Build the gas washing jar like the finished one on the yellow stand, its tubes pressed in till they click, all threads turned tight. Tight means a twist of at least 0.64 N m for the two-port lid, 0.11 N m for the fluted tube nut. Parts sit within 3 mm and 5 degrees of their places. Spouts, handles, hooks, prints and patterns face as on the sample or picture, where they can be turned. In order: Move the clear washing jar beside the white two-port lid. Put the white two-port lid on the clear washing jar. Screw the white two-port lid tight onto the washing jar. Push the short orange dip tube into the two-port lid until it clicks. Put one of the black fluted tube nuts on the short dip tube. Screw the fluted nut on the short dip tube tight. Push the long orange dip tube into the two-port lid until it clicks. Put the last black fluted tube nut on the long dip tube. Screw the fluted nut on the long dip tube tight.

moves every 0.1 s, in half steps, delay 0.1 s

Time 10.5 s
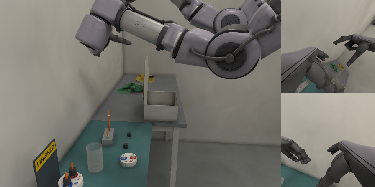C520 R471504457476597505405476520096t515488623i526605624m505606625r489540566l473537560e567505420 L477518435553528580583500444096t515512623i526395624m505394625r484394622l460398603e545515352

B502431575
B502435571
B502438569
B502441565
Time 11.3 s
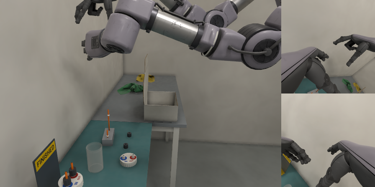C520 R459504441476597495405476481096t515488623i526605624m505606625r489540566l473537560e561505444 L472518422518528594598500481096t515512623i526395624m505394625r484394622l460398603e568515373

B500458546
B500462541
B500467537
B500471532
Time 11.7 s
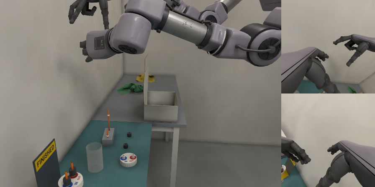C520 R456504434477597492408476469096t515488623i526605624m505606625r489540566l473537560e557505452 L472518417505528596600500494096t515512623i526395624m505394625r484394622l460398603e574515382

B500476526
B500480521
B499485516
B499490511
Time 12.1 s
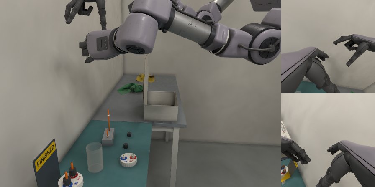C520 R455504430478597490411476462096t515488623i526605624m505606625r489540566l473537560e554505456 L472518415498528596600500502096t515512623i526395624m505394625r484394622l460398603e576515388

hold
hold
hold
hold
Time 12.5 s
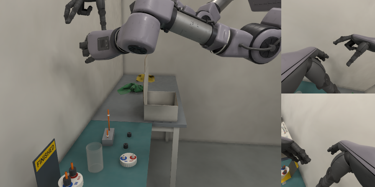C520 R455504429478597490411476461096t515488623i526605624m505606625r489540566l473537560e554505457 L472518414497528596600500503096t515512623i526395624m505394625r484394622l460398603e577515389

hold
R500502500 L500502500
R500508500e500508500 L500508500e500508500
R500514500e500514500 L500514500e500516500
R500522500e500522500 L500522500e500522500
R500526500e500526500 L500526500e500528500
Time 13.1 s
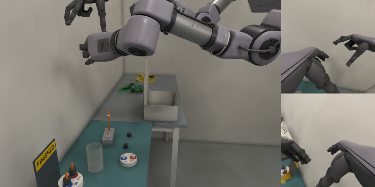C520 R455505429478597490411476461096t515488623i526605624m505606625r489540566l473537560e554506457 L472520414497528596600500503096t515512623i526395624m505394625r484394622l460398603e577516389

R500534500e500534500 L500534500e500534500
R500540500e500540500 L500540500e500540500
R500546500e500544500 L500546500e500544500
R500550500e502546500 L500550500e500544500
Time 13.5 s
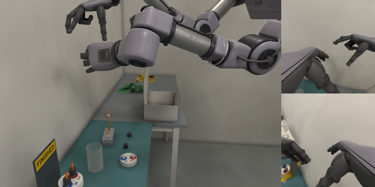C520 R455512429478597490411476461096t515488623i526605624m505606625r489540566l473537560e554513457 L472527414497528596600500503096t515512623i526395624m505394625r484394622l460398603e577523389

R500552500e504548502 L500554500e502544500
R500546500e502544500 L500546500e500542500
R500544500e502544500 L500542500e500542500
R500542500e500542500 L500540500e500542500
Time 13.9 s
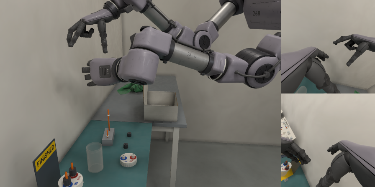C520 R455523429478597490411476461096t515488623i526605624m505606625r489540566l473537560e554523457 L472538414497528596600500503096t515512623i526395624m505394625r484394622l460398603e577532389

R500544500e500542500 L500542500e500542500
R500538500e500540500 L500540500e500540500
R500540500e500542500 L500542500e500542500
R500540500e500542500 L500540500e500542500
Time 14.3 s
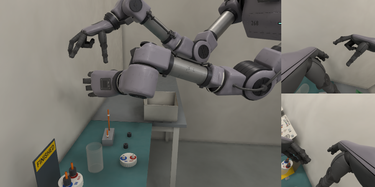C520 R455532429478597490411476461096t515488623i526605624m505606625r489540566l473537560e554532457 L472546414497528596600500503096t515512623i526395624m505394625r484394622l460398603e577541389

R500542500e500542500 L500542500e500542500
R500542500e500542500 L500542500e500542500
R500540500e500540500 L500540500e500542500
R500542500e500542500 L500542500e500542500
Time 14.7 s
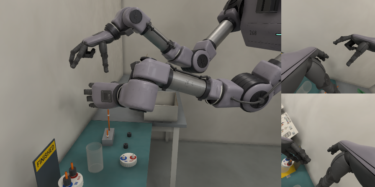C520 R455541429478597490411476461096t515488623i526605624m505606625r489540566l473537560e554541457 L472555414497528596600500503096t515512623i526395624m505394625r484394622l460398603e577550389

R500542500e500542500 L500542500e500542500
R500542500e500542500 L500540500e500542500
R500540500e500542500 L500540500e500542500
R500540500e500542500 L500540500e500542500
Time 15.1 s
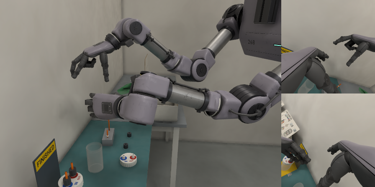C520 R455550429478597490411476461096t515488623i526605624m505606625r489540566l473537560e554550457 L472564414497528596600500503096t515512623i526395624m505394625r484394622l460398603e577559389

R500542500e500542500 L500542500e500542500
R500544500e500544500 L500544500e500544500
R500540500e500542500 L500542500e500542500
R500542500e500542500 L500544500e500542500
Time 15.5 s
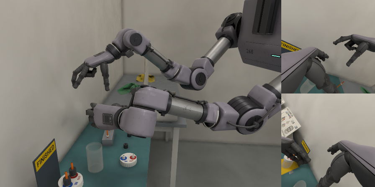C520 R455559430478597490411476461096t515488623i526605624m505606625r489540566l473537560e554559457 L472573414497528596600500503096t515512623i526395624m505394625r484394622l460398603e577568389

R500544500e502544500 L500544500e500542500
R502542500e500542500 L500540500e500542500
R500542500e500542500 L500542500e500544500
R500542500e500542500 L500542500e500542500
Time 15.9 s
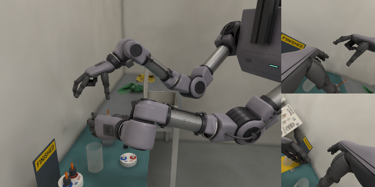C520 R455568430478597490411476461096t515488623i526605624m505606625r489540566l473537560e554568457 L472582414497528596600500503096t515512623i526395624m505394625r484394622l460398603e577577389

R500542500e500542500 L500542500e500542500
R500540500e500542500 L500540500e500542500
R500540500e500542500 L500540500e500544500
R500544500e500544500 L500544500e500544500
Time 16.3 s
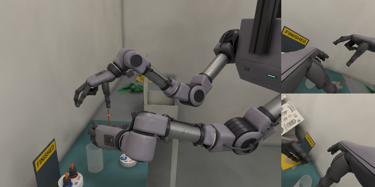C520 R455576430478597490411476461096t515488623i526605624m505606625r489540566l473537560e554577457 L472591414497528596600500503096t515512623i526395624m505394625r484394622l460398603e577586389

R500544500e500542500 L500544500e500542500
R500544500e500542500 L500544500e500542500
R500540500e500540500 L500540500e500540500
R500540500e500542500 L500540500e500542500
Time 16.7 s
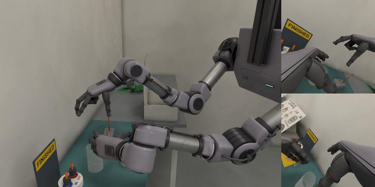C520 R455586429478597490411476461096t515488623i526605624m505606625r489540566l473537560e554586457 L472600414497528596600500503096t515512623i526395624m505394625r484394622l460398603e577595389

R500544500e500544500 L500544500e500544500
R500544500e500544500 L500544500e500544500
R500542500e500542500 L500540500e500542500
R500538500e498540500 L500538500e500542500
